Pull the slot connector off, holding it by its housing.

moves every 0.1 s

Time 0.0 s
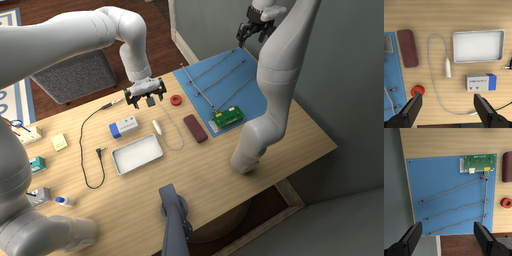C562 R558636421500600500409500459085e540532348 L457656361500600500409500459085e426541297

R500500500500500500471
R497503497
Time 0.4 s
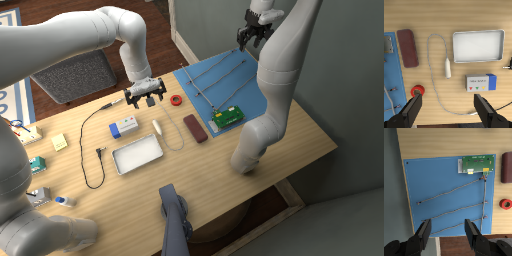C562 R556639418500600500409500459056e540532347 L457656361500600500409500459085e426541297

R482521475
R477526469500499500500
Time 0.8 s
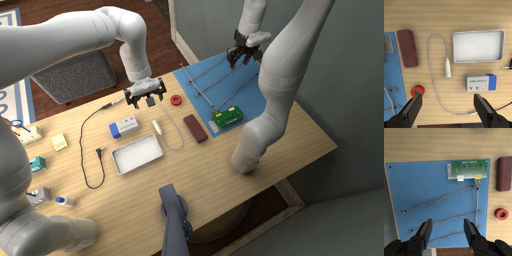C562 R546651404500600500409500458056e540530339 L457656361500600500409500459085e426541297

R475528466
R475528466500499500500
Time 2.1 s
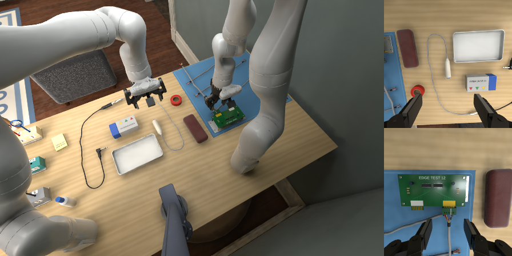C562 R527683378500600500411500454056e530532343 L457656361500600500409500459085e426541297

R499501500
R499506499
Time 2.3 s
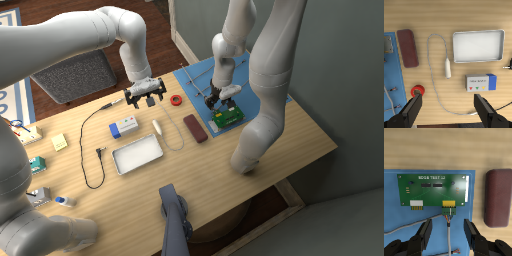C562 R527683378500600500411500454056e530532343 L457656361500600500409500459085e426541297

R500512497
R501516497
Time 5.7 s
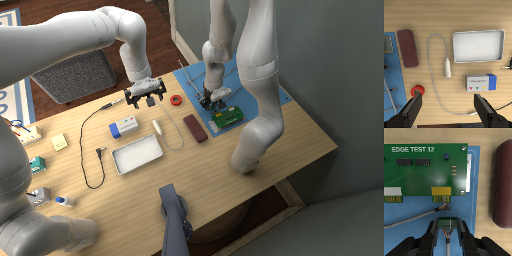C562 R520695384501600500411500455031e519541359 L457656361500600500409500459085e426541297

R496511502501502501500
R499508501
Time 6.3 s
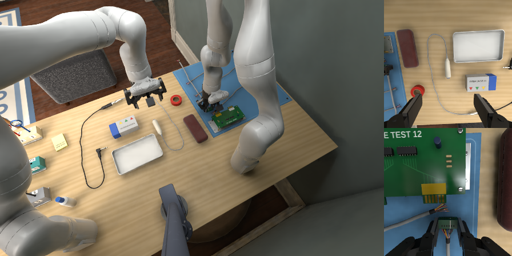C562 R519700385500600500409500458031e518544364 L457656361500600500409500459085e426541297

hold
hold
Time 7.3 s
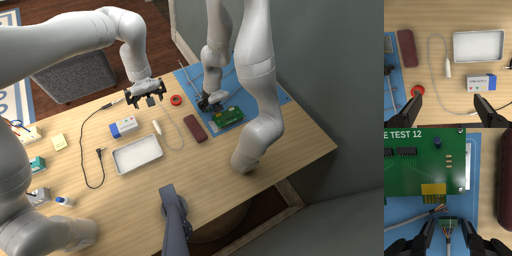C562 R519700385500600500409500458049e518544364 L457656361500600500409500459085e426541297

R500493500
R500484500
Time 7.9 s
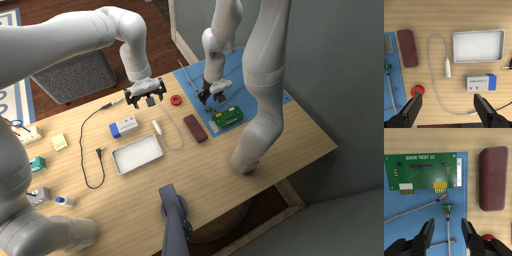C562 R518681385499600501410500457049e524535346 L457656361500600500409500459085e426541297

R500465500
R500477500
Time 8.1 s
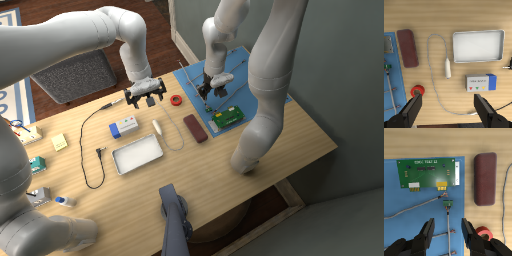C562 R519674385499600500409500458049e528532339 L457656361500600500409500459085e426541297

R500489500
hold
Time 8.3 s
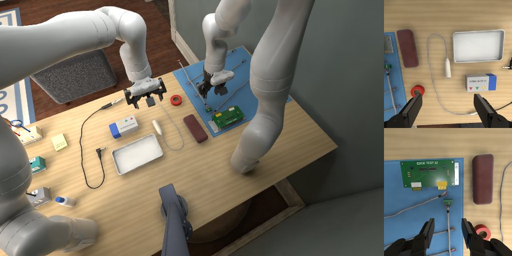C562 R519672385500600500409500458049e530531336 L457656361500600500409500459085e426541297

hold
hold
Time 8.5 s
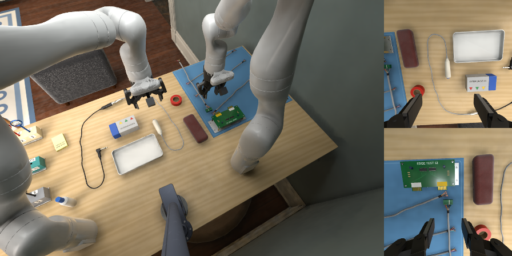C562 R519672385500600500409500458049e530531337 L457656361500600500409500459085e426541297

hold
hold
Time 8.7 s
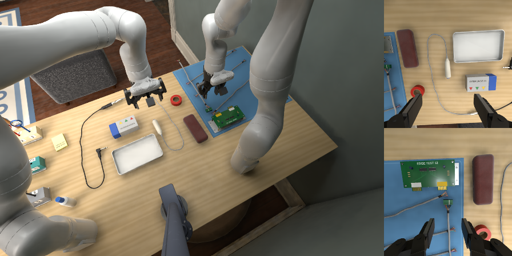C562 R519672385500600500409500458049e530531337 L457656361500600500409500459085e426541297

hold
hold
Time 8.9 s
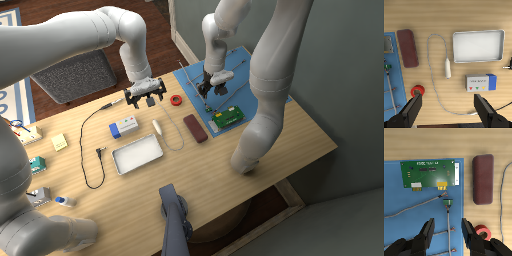C562 R519672385500600500409500458049e530531337 L457656361500600500409500459085e426541297

hold
hold
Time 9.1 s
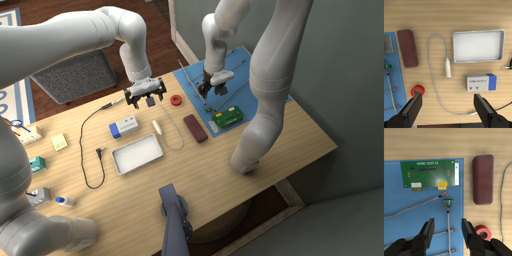C562 R519672385500600500409500458049e530531337 L457656361500600500409500459085e426541297

done
